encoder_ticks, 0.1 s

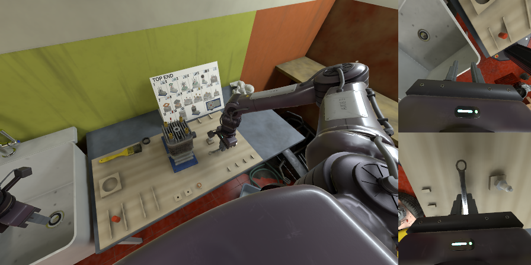R joints 89 61 -125 95 -52 0 35, 433 -340 833, 0 7 -100, 100 -4 0, 13. L joints 112 69 -125 108 -77 3 -95, 417 365 974, -4 3 -100, -67 -75 1, 30. Torso joints 798. Base. Head -28 52. Camera 123 -35 1501, 54 -29 -79, -47 -88 0
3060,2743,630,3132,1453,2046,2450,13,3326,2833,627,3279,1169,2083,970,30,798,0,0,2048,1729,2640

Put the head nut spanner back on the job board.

3052,2735,629,3122,1460,2048,2442,0,3324,2831,626,3278,1171,2081,971,30,798,0,0,2048,1729,2640
